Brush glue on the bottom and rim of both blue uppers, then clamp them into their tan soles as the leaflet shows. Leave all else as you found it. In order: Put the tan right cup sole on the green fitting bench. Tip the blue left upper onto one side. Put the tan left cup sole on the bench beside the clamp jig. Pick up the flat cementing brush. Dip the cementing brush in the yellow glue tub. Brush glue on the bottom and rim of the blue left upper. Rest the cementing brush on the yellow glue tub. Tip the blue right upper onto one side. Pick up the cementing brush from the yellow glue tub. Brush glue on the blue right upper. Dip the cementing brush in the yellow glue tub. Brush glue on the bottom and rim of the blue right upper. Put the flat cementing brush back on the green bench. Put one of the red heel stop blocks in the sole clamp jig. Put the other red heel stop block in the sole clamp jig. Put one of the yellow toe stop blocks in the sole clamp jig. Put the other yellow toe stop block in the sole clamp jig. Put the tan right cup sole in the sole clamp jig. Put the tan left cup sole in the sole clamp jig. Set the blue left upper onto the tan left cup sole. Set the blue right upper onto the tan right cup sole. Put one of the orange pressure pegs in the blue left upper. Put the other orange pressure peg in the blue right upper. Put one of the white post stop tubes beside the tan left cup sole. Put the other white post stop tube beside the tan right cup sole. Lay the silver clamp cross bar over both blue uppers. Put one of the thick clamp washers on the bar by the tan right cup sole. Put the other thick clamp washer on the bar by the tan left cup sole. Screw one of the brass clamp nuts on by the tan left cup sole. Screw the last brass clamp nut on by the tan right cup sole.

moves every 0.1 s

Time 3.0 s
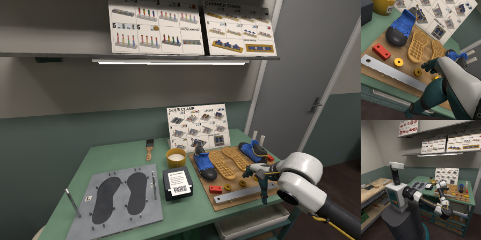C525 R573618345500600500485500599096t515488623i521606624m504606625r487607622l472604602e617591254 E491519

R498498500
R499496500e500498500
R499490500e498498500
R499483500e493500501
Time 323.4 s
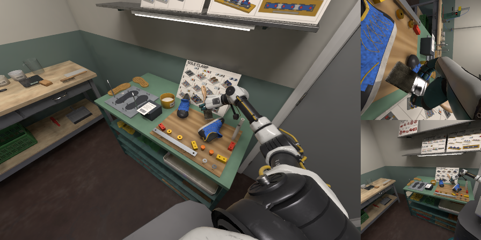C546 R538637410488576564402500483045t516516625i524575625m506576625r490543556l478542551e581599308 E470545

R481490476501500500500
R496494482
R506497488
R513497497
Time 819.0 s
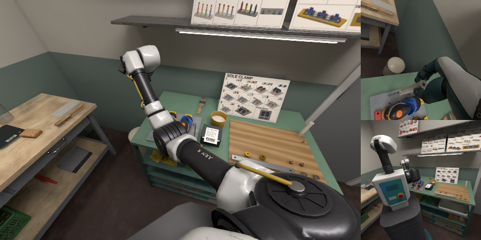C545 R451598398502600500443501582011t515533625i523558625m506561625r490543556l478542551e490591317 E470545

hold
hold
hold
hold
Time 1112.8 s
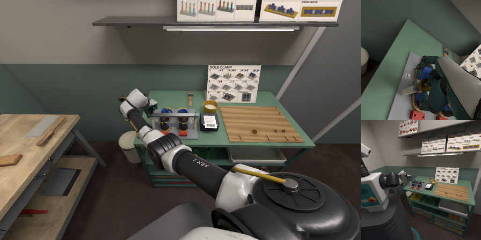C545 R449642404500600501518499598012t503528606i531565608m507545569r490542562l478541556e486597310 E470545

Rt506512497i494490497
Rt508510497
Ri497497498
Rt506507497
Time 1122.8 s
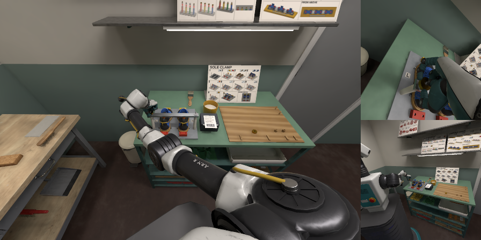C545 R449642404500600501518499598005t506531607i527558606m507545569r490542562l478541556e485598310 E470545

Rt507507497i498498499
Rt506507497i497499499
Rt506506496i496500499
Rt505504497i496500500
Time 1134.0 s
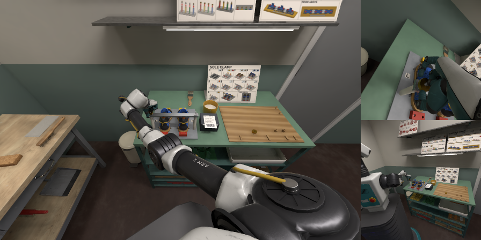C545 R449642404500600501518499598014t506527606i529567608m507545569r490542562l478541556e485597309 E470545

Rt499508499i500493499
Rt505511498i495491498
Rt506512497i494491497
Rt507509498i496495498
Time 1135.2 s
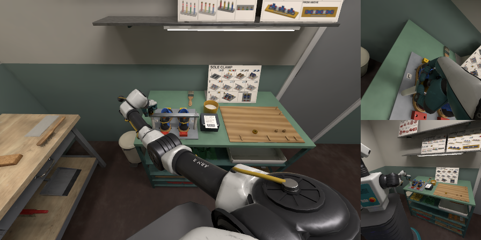C545 R449642404500600501518499598001t518536604i520559606m507545569r490542562l478541556e486597309 E470545

Rt500492502i498509502
Rt499490502i499512502
Rt498491502i500511502
Rt494496501i504505501
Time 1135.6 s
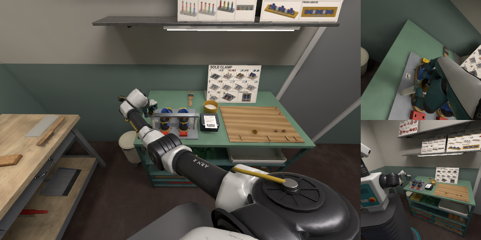C545 R450642404501600501518499598014t518528605i518569608m507545569r490542562l478541556e486597309 E470545

Rt489500500i510499500
R498499499t486503500i512496500
Rt490504500i509494500
Rt496506499i503493499
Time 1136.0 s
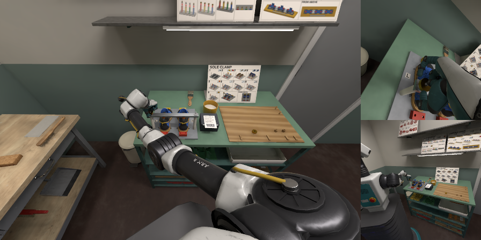C545 R449642404500600501518499598013t504528606i531566608m507545569r490542562l478541556e485597309 E470545

Rt503509499i497492498
Rt506512498i494491497
Rt507510498
Rt506508498i497497499
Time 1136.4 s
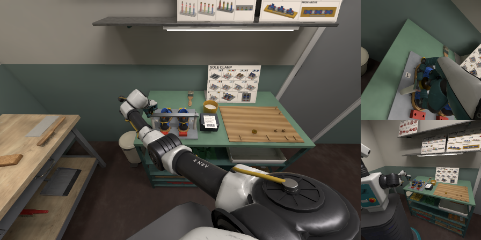C545 R449642404500600501518499598005t506532607i527558606m507545569r490542562l478541556e485597310 E470545

Rt506507497i498499499
Rt505506497i497499499
Rt506505496i497500499
Rt505504497i496500500
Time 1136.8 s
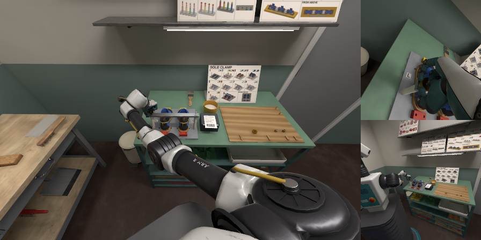C545 R449643404500600501518499598003t513534606i524558606m507545569r490542562l478541556e486597310 E470545

Rt505503497i496500500
Rt504503498i496500500
hold
Rt500493501i498508502
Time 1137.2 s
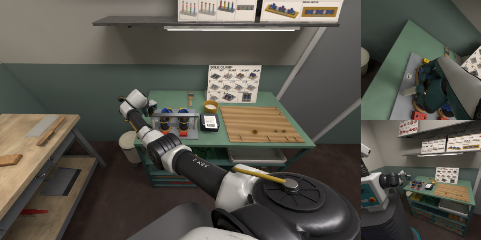C545 R449643404500600501518499598000t518537604i519558606m507545569r490542562l478541556e486597309 E470545

Rt499491502i498511502
Rt499491502i499511502
Rt496495501i502506501
Rt491499500i508501500
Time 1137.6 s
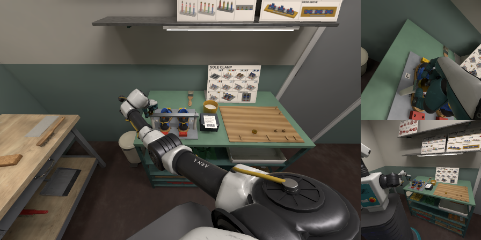C545 R450642404500600501518499598015t517527606i518570608m507545569r490542562l478541556e486597309 E470545

Rt487502500i511497500
Rt488503500i511495500
Rt494505500i506494500
Rt501508499i500493499
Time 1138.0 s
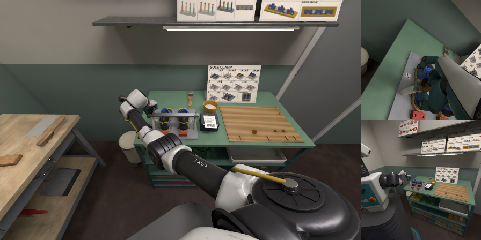C545 R449642404500600501518499598012t503528606i531565608m507545569r490542562l478541556e486597309 E470545

Rt506511497i495491497
Rt507510498i494492497
Rt506509498
Rt506507497i498499499
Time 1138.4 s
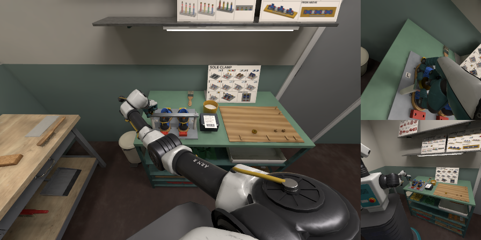C545 R449642404500600501518499598004t508532607i526557606m507545569r490542562l478541556e485597310 E470545

Rt505506497i497499499
Rt505505497
Rt505504497i496500500
Rt505504497i496501500
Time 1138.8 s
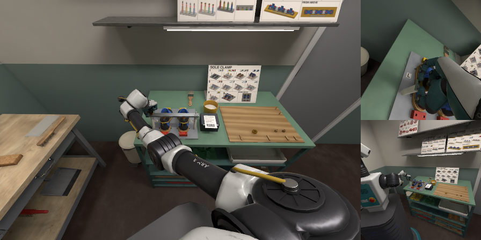C545 R449643404500600501518499598002t514534606i523558606m507545569r490542562l478541556e486597310 E470545

Rt505503497i496500499
Ri497500500
Rt500494501i497507502
Rt499492502i498510502
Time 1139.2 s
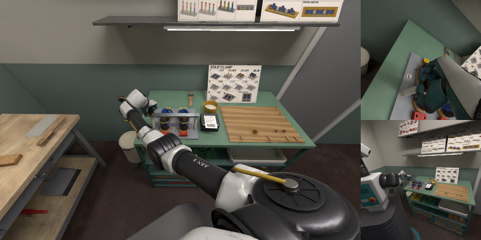C545 R449642404500600501518499598002t519535604i519559606m507545569r490542562l478541556e486597309 E470545

Rt499491502i498511502
Rt498495501i501507501
Rt494498500i506502500
Rt489501500i511498500
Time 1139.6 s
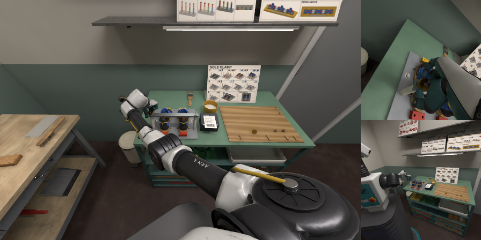C545 R450642404500600501518499598016t515527606i520570608m507545569r490542562l478541556e485597309 E470545

Rt487503500i512495500
Rt491504500i508495500
Rt497507499i501493499
Rt504510498i496492498
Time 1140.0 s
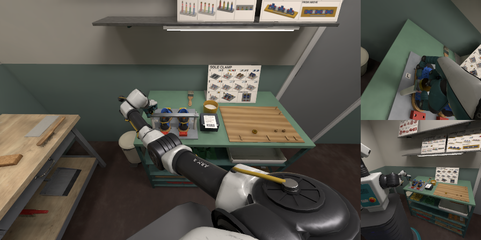C545 R449642404500600501518499598011t504529606i531564608m507545569r490542562l478541556e486597310 E470545

Rt506512497i494491497
Rt507509498
Ri498498499
Rt505506497i497499499
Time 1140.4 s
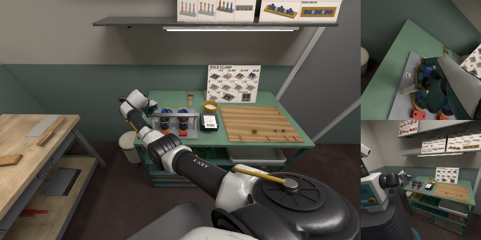C545 R449642404500600501518499598003t509533607i526557606m507545569r490542562l478541556e485597310 E470545

Rt505505497
Rt505505497i496500500
Rt505504497i496501500
Rt505503497i496500499
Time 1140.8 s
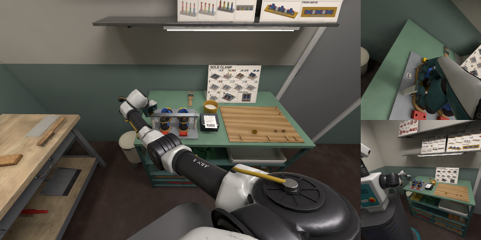C545 R449643404500600501518499598002t515534606i522558606m507545569r490542562l478541556e486597310 E470545

Ri496500500
Rt503502498
Rt500493502i498508502
Rt499490502i498512502
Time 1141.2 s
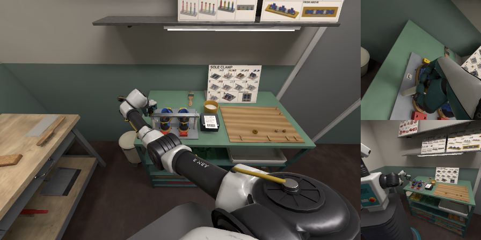C545 R449642403500600501517499598002t519535604i519559606m507545569r490542562l478541556e486597309 E470545

Rt498491502i499511502
Rt495496501i503506501
Rt490500500i509500500
Rt487502500i513496500
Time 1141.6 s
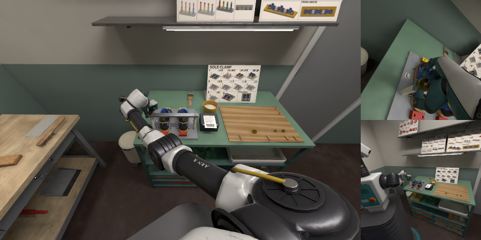C545 R450642404500600501518499598015t513527606i522570608m507545569r490542562l478541556e485597309 E470545

Rt489503500i511495500
Rt495505500i504494500
Rt502509499i498492498
Rt506512498i494491497
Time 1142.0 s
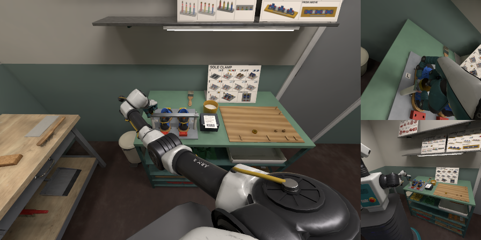C545 R450642404500600501518499598010t504529607i530562608m507545569r490542562l478541556e486597310 E470545

Rt507510498
hold
Rt506507497i498499499
Rt505506496i497499499
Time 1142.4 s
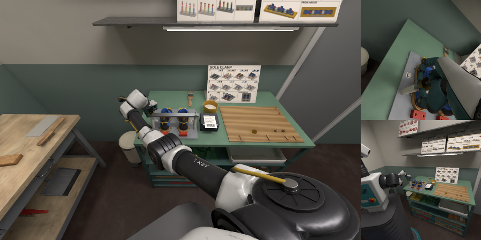C545 R449642404500600501518499598004t509532607i526557606m507545569r490542562l478541556e485597310 E470545

Rt505505497i496500500
Rt505504497i496500500
Rt505503497i496500500
Rt505503497i497500499
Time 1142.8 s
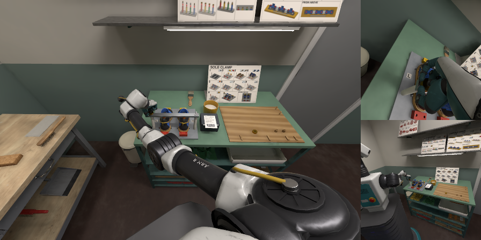C545 R449643404500600501518499598002t516535606i521558606m507545569r490542562l478541556e486597309 E470545

Ri497500500
Rt500493501i497507502
Rt499491502i498510502
Rt499491502i498511502
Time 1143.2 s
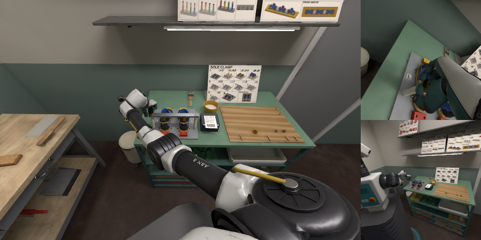C545 R449642404500600501518499598008t518531605i518563607m507545569r490542562l478541556e486597309 E470545

Rt497496501i501507501
Rt493499501i507502501
Rt488501500i512498500
Rt487503500i512495500
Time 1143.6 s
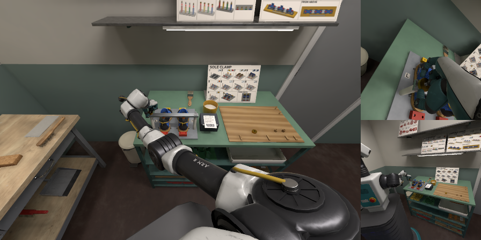C545 R449642404500600501518499598015t511527606i525569609m507545569r490542562l478541556e485597309 E470545

Rt492504500i507494500
Rt499508499i500493499
Rt504511498i495491497
Rt506512497i494491497
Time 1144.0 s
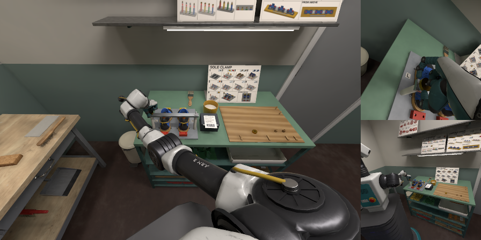C545 R450642404500600501518499598008t504530607i529560607m507545569r490542562l478541556e486597310 E470545

Rt507509498i496495498
hold
Rt506507497i497499499
Rt505505496i497500499
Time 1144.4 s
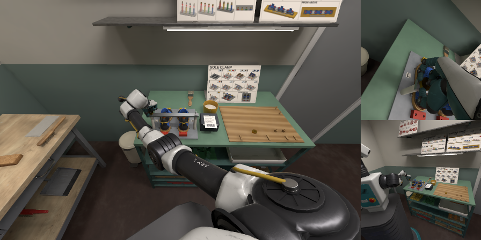C545 R449642404500600501518499598003t510533607i525557606m507545569r490542562l478541556e486597310 E470545

Rt505505496i496501499
Rt505504497
Rt504503498i496500500
Rt504502498
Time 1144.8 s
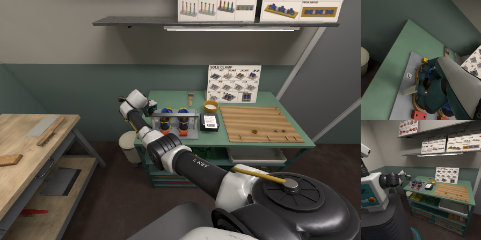C545 R449643404500600501518499598002t516535605i521559606m507545569r490542562l478541556e486597309 E470545

hold
Rt499493501i498509502
Rt498490502i499512502
Rt497491502i500511502
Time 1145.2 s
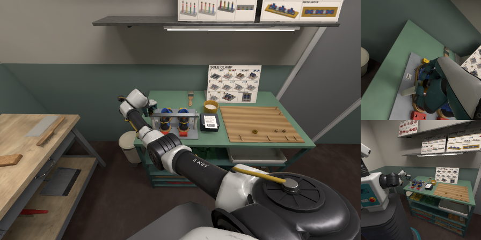C545 R449642404500600501518499598010t517530605i519565607m507545569r490542562l478541556e486597309 E470545

Rt495496501i505504501
Rt490500500i509499500
Rt488503500i511496500
Rt490504500i508495500
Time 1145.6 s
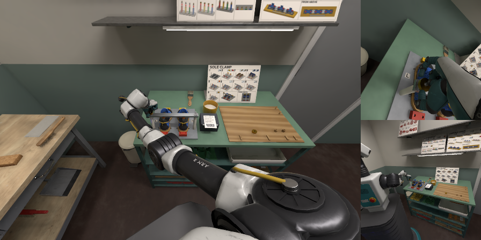C545 R449642404500600501518499598015t508527606i528568608m507545569r490542562l478541556e485597309 E470545

Rt497506499i503494499
Rt503509498i497492498
Rt506512497i494490497
Rt507510498i495493498
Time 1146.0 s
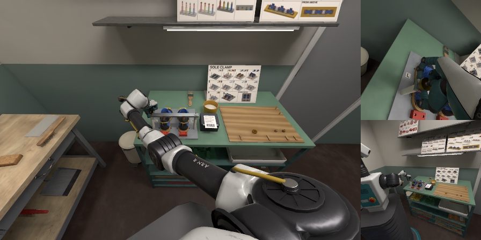C545 R450642404500600501518499598006t505531606i528559607m507545569r490542562l478541556e486597310 E470545

hold
hold
Rt503506497i499499499
R501498501t503506497
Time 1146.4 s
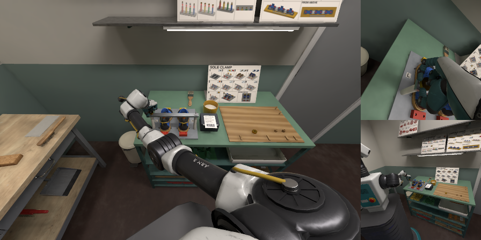C545 R449643404500600501518499598003t510533607i526557606m507545569r490542562l478541556e486597310 E470545

hold
Ri498500500
hold
Rt502504498
Rt500504497
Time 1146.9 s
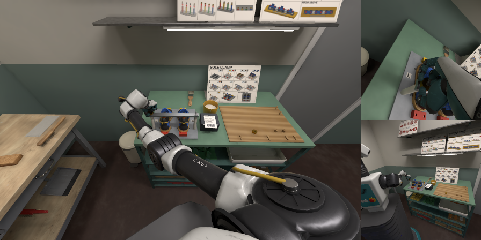C545 R449643404500600501518499598002t512534607i524558606m507545569r490542562l478541556e486597310 E470545

Rt497500499i502504501
Rt494495499i504509502
Ri504509502
Rt499495499i501507501
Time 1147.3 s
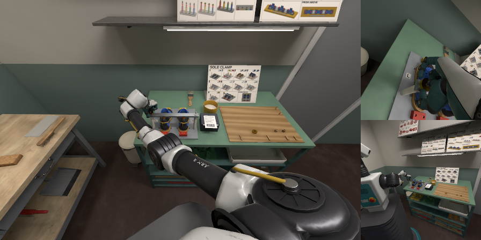C545 R449643404500600501518499598012t507529606i528566608m507545569r490542562l478541556e486597309 E470545

Rt505497499i495505500
Rt508498500i491504500
Rt508499500i491502500
Rt499500500i501499500m500500501r500500501l500500501
